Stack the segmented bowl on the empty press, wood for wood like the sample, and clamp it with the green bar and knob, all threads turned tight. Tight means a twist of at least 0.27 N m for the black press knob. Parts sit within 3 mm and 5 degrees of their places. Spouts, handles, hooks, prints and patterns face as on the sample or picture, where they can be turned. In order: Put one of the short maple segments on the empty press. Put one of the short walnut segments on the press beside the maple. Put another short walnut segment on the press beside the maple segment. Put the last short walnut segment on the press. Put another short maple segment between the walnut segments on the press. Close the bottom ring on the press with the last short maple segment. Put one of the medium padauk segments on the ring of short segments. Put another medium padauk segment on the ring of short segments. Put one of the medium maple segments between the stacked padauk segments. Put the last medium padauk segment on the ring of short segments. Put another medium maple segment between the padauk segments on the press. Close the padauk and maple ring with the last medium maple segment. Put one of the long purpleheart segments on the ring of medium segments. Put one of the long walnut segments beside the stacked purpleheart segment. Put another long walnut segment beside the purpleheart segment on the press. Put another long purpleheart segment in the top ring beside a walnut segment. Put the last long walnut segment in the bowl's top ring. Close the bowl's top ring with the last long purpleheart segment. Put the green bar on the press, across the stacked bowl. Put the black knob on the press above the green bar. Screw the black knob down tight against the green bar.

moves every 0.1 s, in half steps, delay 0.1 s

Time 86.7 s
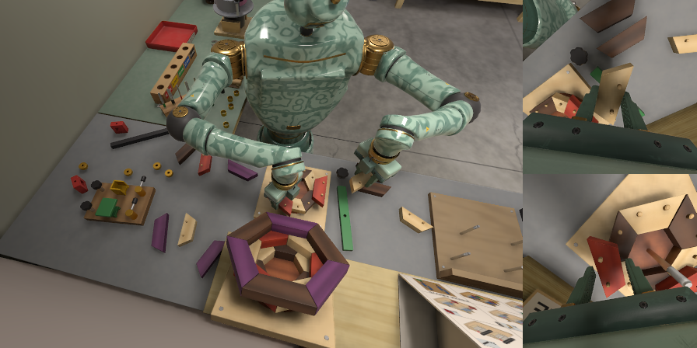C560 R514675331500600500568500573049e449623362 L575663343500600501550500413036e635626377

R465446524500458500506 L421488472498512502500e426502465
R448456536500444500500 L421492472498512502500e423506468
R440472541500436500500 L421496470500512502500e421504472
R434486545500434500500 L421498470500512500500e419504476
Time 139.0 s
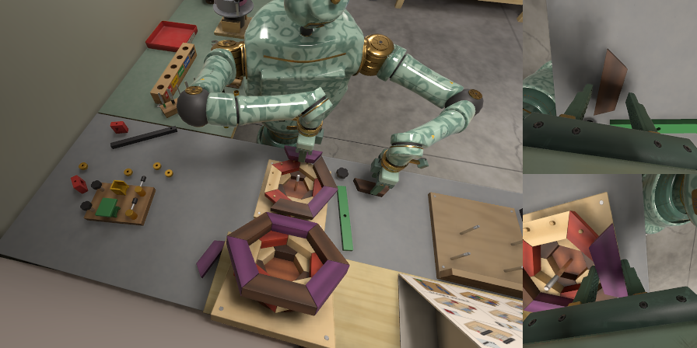C560 R533667367501600499523500597036e461608362 L597688351500600500472500404055e654637395

R500508500 L500522502
R498508502 L500512502500500500460
R500510500 L500504502500500500460
R500512500 L500500500500500500460
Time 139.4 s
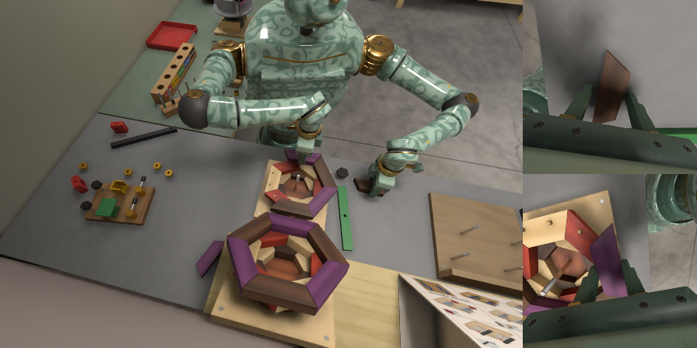C560 R533670367501600499523500597036e461610362 L597694351500600500472500404055e654640395

R498518498 L500498500500500500490
R498524498 L500500500500500500490
R500522496e500526494 L500500500500500500490
R500522496
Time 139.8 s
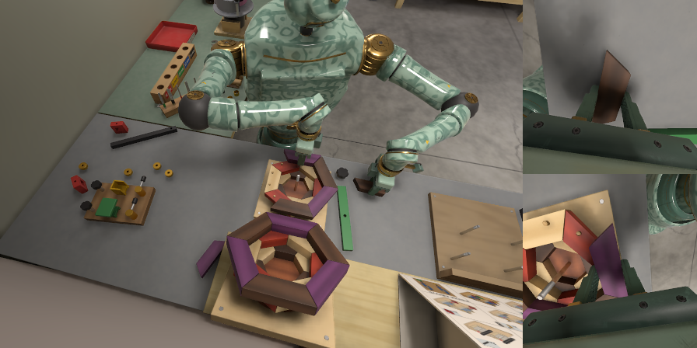C560 R533671367500600499523500597036e461610362 L597694351500600500472500404036e654640395

R500524496
R500526494
R500526494502500498500
hold
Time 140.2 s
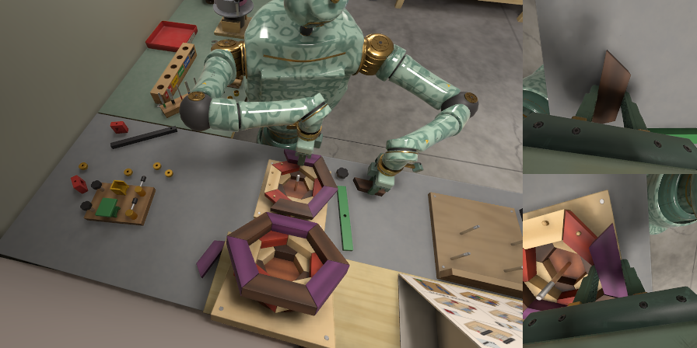C560 R533672367500600499523502597036e461611361 L597694352500600500472500404036e654641395

L500500496
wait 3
L500500496
L500502494
L500502494
hold
